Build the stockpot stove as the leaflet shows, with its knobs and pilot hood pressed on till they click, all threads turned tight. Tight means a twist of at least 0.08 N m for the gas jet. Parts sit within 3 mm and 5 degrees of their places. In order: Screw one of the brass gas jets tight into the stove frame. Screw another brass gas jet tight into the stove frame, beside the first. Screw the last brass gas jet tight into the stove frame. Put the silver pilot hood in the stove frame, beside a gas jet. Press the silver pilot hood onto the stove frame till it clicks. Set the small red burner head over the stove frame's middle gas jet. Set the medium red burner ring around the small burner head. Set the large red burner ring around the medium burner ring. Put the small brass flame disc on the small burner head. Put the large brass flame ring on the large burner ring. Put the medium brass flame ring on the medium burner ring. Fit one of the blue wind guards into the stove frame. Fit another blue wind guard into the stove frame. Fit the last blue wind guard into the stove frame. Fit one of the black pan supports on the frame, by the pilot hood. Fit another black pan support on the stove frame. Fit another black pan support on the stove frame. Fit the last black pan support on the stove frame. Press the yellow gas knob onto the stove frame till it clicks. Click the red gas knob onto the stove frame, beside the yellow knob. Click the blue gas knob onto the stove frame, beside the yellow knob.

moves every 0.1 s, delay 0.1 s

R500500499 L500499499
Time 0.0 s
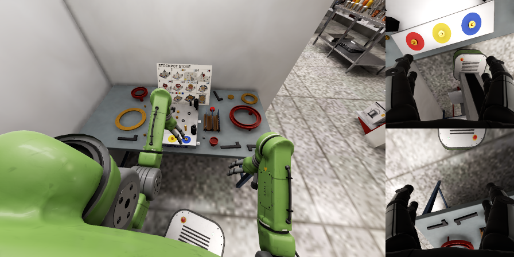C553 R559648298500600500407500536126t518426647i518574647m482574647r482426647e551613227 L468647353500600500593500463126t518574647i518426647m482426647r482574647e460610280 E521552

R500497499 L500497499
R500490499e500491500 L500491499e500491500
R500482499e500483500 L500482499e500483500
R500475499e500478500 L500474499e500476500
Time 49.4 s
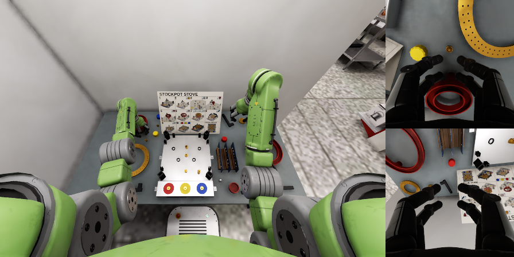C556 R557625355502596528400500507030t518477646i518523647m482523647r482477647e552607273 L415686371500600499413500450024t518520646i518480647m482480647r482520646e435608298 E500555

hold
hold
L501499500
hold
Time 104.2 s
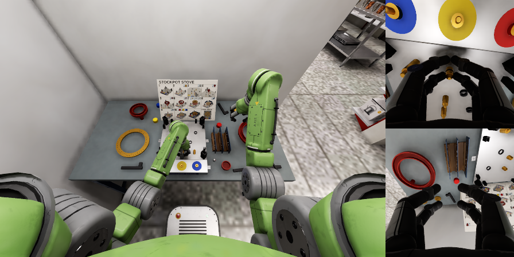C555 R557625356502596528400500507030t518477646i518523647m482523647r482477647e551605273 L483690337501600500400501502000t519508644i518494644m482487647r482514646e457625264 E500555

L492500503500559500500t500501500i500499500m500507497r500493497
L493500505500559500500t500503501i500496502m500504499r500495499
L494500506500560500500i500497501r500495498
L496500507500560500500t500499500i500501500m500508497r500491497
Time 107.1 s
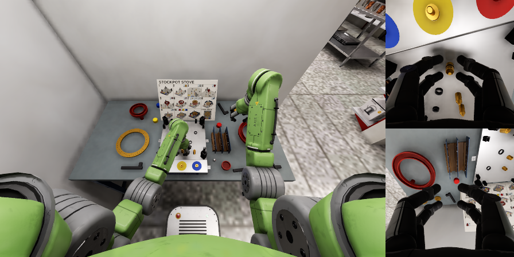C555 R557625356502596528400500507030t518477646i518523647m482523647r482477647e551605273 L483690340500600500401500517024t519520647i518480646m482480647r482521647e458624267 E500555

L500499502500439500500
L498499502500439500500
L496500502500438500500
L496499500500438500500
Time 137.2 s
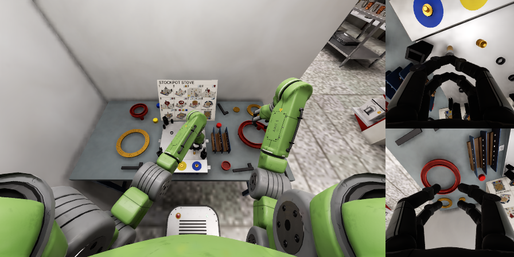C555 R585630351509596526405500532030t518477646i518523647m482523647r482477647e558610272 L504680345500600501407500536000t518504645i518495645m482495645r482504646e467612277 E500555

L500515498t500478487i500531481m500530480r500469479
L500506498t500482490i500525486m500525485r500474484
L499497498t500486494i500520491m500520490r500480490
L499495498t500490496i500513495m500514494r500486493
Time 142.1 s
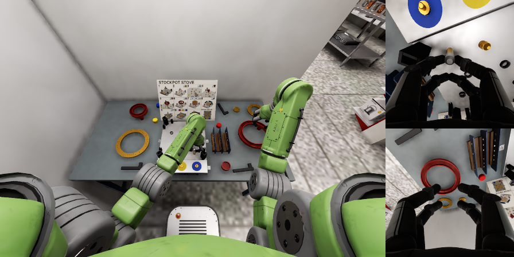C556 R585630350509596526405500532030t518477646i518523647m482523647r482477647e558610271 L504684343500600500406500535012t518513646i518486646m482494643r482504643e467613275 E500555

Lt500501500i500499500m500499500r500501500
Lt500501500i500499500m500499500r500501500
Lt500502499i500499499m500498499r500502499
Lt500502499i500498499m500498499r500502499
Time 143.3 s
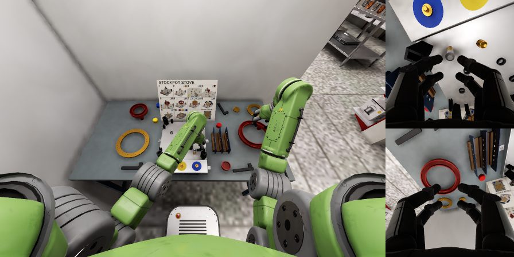C555 R585630350509596526405500532030t518477646i518523647m482523647r482477647e558610271 L504679344500600500407500536026t518521646i518479647m482480647r482520646e467612276 E500555

hold
hold
R513498493500504500500 L510493493t500503501i500497500m500496500r500504500
R528497486500508500500 L523486486t500509500i500491500m500491500r500509500
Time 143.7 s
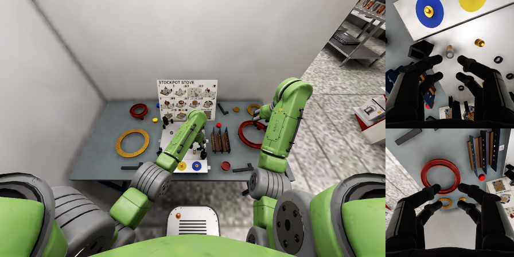C555 R585630350509596526406500533030t518477646i518523647m482523647r482477647e558610272 L504677344500600500406500535026t518521646i518479647m482479646r482521647e467610276 E500555

R545496477500512500500 L538483477t500514500i500486500m500486500r500514500
R553496473500515500500 L549485470t500517500i500483500m500483500r500517500
R549497475500514500500 L556491467
R536497482500511499500 L558497467t500506500
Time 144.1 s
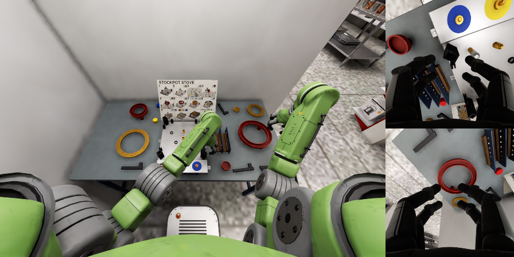C555 R604629341513596524413499549030t518477646i518523647m482523647r482477647e563610270 L521671334500600501407500536058t518538647i518464647m482464647r482536647e472607273 E500555

R519498491500506499500 L555507468499499500500
L551514470
R498499499 L540517476
L528515482
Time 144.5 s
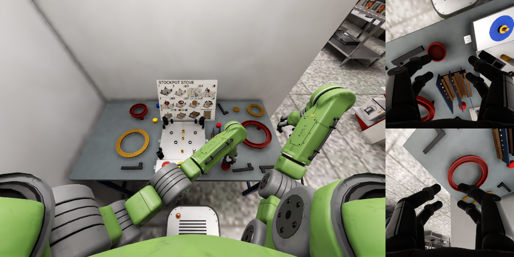C555 R611629338515596523417500556030t518477646i518523647m482523647r482477647e565609269 L543675322499600500406499535066t518541647i518459647m482459647r482541647e483605272 E500555

L513509490
hold
L499500499
hold
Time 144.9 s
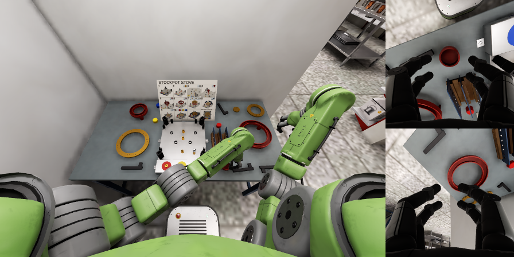C555 R611629338515596523417500556030t518477646i518523647m482523647r482477647e565609269 L549678318499600500406500535066t518541647i518459647m482459647r482541647e488606272 E500555

hold
hold
L499510499e502498501
L499521499
L499528499
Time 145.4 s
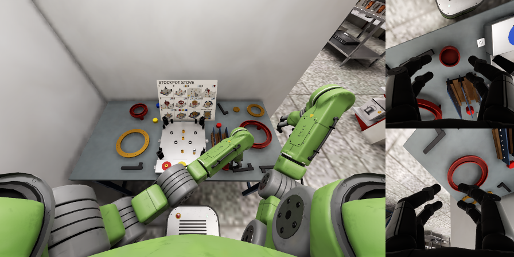C555 R611629338515596523417500555030t518477646i518523647m482523647r482477647e565610269 L549680318500600500406500535066t518541647i518459647m482459647r482541647e488606272 E500555

L499528499
L499523499
L499516499
L499508499
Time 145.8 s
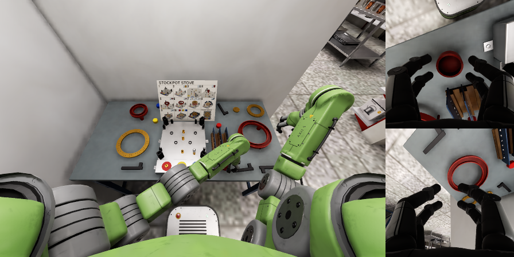C555 R611629338515596523417500555030t518477646i518523647m482523647r482477647e565610269 L549691318499600499406500535066t518541647i518459647m482459647r482541647e489610273 E500555

L499502499
hold
hold
hold
hold
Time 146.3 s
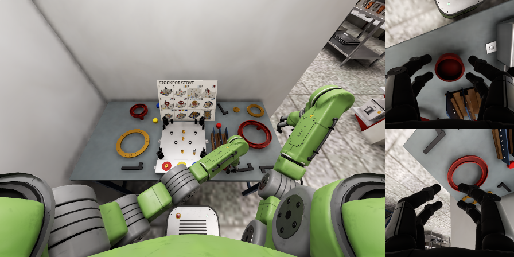C555 R611629338515596523417500555030t518477646i518523647m482523647r482477647e565610269 L549694318500600500406500535066t518541647i518459647m482459647r482541647e489611273 E500555

hold
L499499498
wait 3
Lt500494500i500506500m500506500r500494500
Lt500489500i500511500m500511500r500489500
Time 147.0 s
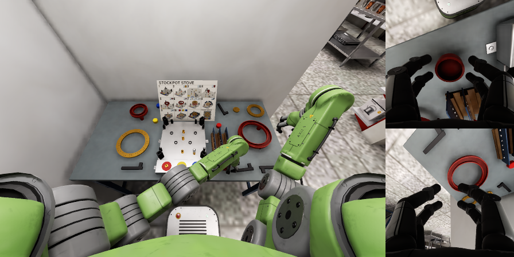C555 R611629338515596523417500555030t518477646i518523647m482523647r482477647e565610269 L549694318500600500406500535065t518541647i518459647m482459647r482541647e489611273 E500555

Lt500488500i500512500m500512500r500488500
Lt500488500i500512500m500512500r500488500
Lt500488500i500512500m500512500r500488500
Lt500498500i500502500m500502500r500498500
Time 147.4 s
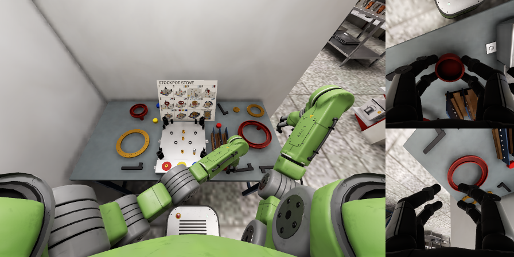C555 R611629338515596523417500555030t518477646i518523647m482523647r482477647e565610269 L549694318500600500406500535039t518527647i518472647m482472647r482528647e489611273 E500555

L499499499t500492497i500513496m500513496r500488496
Lt500484493i500525490m500525490r500476490
Lm500524491
Lt500485495i500522492m500522492r500479492
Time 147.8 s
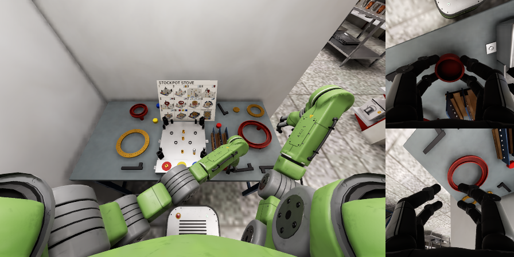C555 R611629338515596523417500555030t518477646i518523647m482523647r482477647e565610269 L549694318500600500406500535035t519525646i518474646m482474646r482526646e489611273 E500555

L499492500r500479493
L498482500e496499498
L491469505e491499498
L479459513t499485495i500523492m500523492r500477492
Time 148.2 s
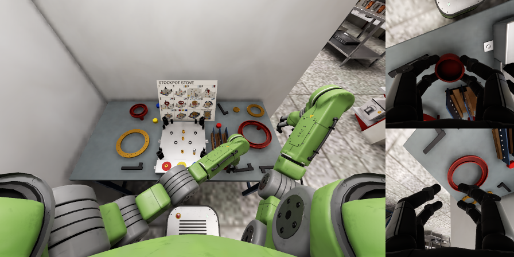C555 R611629338515596523417500555030t518477646i518523647m482523647r482477647e565610269 L549691318500600500406500535035t519525646i518474646m482474646r482526646e488610273 E500555

L468451522t499483494i500526490m500526490r500474490
L461450527t499480492i500529488m500529488r500471488
L455456532t499479492i500531487m500531487r500470487
L450467536
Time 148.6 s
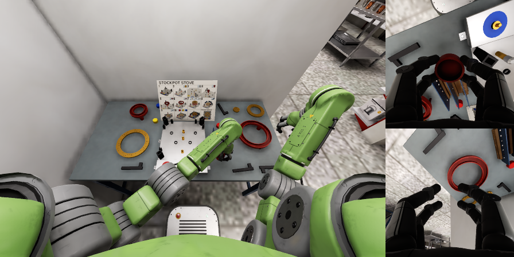C555 R611629338515596523417500555030t518477646i518523647m482523647r482477647e565610269 L535670328501600500406500535034t519525646i518474646m482474646r482525646e481607273 E500555

L445479539
L442490541
L441498541
L442504541
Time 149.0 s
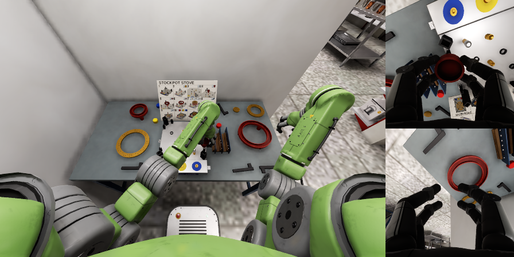C555 R611629338515596523417500555030t518477646i518523647m482523647r482477647e566610269 L516663342500600499406500535034t519525646i518474646m482474646r482525646e473603278 E500555

L444512540
L446520538
L453523532
L464520524
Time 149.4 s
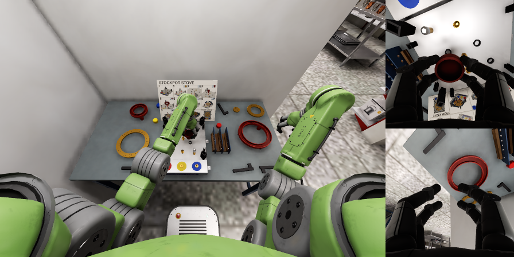C555 R612629338515596523417500555030t518477646i518523647m482523647r482477647e566610269 L493668359500600499406501535034t519525646i518474646m482474646r482525646e466605287 E500555

L477513515
L490505506
L498500500
hold
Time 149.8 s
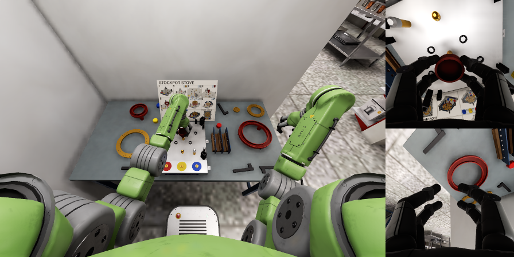C556 R612629338515596523417500555030t518477646i518523647m482523647r482477647e566610268 L483675366500600499406500535034t519525646i518474646m482474646r482525646e463607292 E500555

L500499499501500500500
hold
L499499499
hold
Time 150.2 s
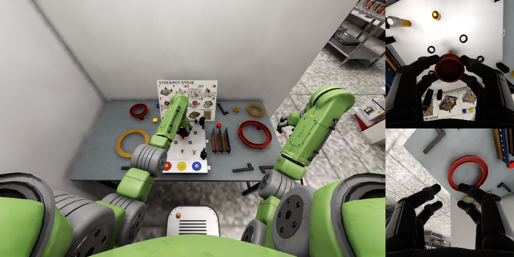C555 R612629338515596523417500555030t518477646i518523647m482523647r482477647e566610269 L483675366500600500406500535034t519525646i518474646m482474646r482525646e463607292 E500555

L499504498e500496502
L498513498
L498519498
L499520499
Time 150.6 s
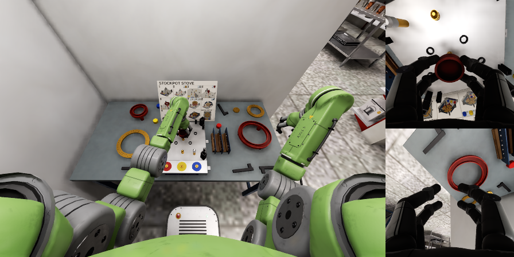C555 R612630338515596523417500555030t518477646i518523647m482523647r482477647e566610269 L483680366500600500406500535034t519525646i518474646m482474646r482525646e463608292 E500555

L499516500
L499514499
L499509498
hold
